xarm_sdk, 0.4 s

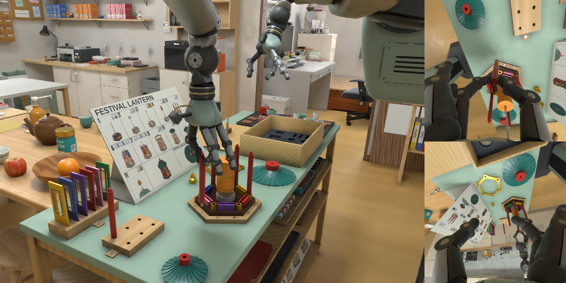R 503 -395 1127, 11 48 -87, -97 24 1, 59, tips 0 -39 145, 23 102 130, 0 37 146, -23 102 129. L 451 115 995, -3 2 -100, 94 -34 -3, 7, tips 0 12 144, 23 -81 144, 0 -12 146, -23 -80 145. Base. Camera 78 792 1310, 43 -84 -33, -89 -46 1
right.set_servo_cartesian([503.1, -395.3, 1126.6, 179.2, 29.7, -104.4])
right.set_gripper_position(396)
right.move_thumb(0.0, -39.0, 144.6)
right.move_index(23.0, 102.1, 129.7)
right.move_middle(0.0, 37.4, 146.4)
right.move_ring(-23.0, 102.4, 129.3)
left.set_servo_cartesian([451.3, 115.2, 994.5, -178.1, -0.7, 70.2])
left.set_gripper_position(46)
left.move_thumb(0.0, 12.1, 143.8)
left.move_index(23.0, -80.9, 143.9)
left.move_middle(0.0, -12.5, 145.6)
left.move_ring(-23.0, -80.2, 144.5)
base.move(0.0, 0.0, 0.0)

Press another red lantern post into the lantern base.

right.set_servo_cartesian([503.0, -395.3, 1127.0, 179.2, 29.7, -104.4])
right.move_thumb(0.0, -39.5, 144.7)
right.move_index(23.0, 101.7, 130.1)
right.move_ring(-23.0, 102.3, 129.8)
left.set_servo_cartesian([400.2, 34.8, 999.7, -177.3, -0.5, 76.9])
left.set_gripper_position(0)
left.move_thumb(0.0, -13.0, 129.1)
left.move_index(23.0, -77.1, 145.2)
left.move_middle(0.0, 26.2, 120.3)
left.move_ring(-23.0, -79.3, 144.8)
